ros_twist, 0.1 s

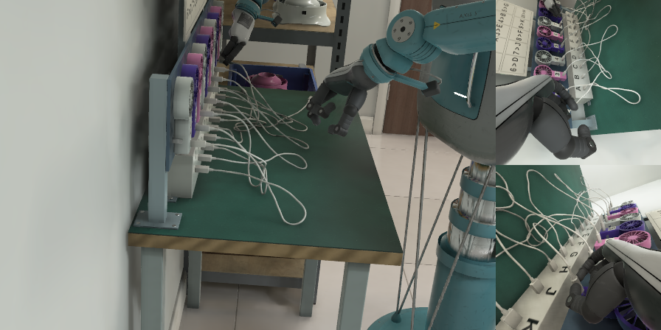R 496 -480 133, 44 -15 -89, 31 95 -1, 1, tips 18 35 107, 19 57 108, 7 45 62. L 498 191 201, 48 12 -87, -22 97 1, 18, tips 17 -24 106, 17 -70 108, 7 -44 75. Base. Camera 940 1234 605, -27 -88 -39, -96 27 6

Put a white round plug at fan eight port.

right_twist: {linear: {x: 0.008, y: -0.004, z: 0.008}, angular: {x: 0.00, y: 0.00, z: 0.00}}
right_gripper: {position: 0.000}
right_thumb: {thumb_x: 0.000, thumb_y: 0.000, thumb_z: 0.000}
right_index: {index_x: 0.000, index_y: 0.000, index_z: 0.000}
right_middle: {middle_x: 0.000, middle_y: 0.000, middle_z: 0.000}
left_twist: {linear: {x: 0.000, y: 0.000, z: 0.000}, angular: {x: 0.00, y: 0.00, z: 0.00}}
left_gripper: {position: 0.018}
left_thumb: {thumb_x: 0.000, thumb_y: 0.000, thumb_z: 0.000}
left_index: {index_x: 0.000, index_y: 0.000, index_z: 0.000}
left_middle: {middle_x: 0.000, middle_y: 0.000, middle_z: 0.000}
cmd_vel: {linear: {x: 0.000, y: 0.000}, angular: {z: 0.00}}
